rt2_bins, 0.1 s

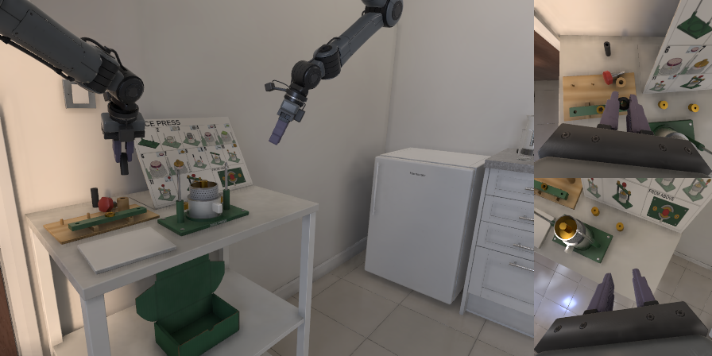R 196 -234 218, 35 24 -91, 57 -82 0, 34. L 399 152 182, 47 -11 -87, -21 -98 0, 18. Base. Camera -475 495 334, 68 -70 -24, -72 -70 1

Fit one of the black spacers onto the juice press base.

0 128 128 128 128 128 128 162 113 122 134 128 127 123 255 128 128 128
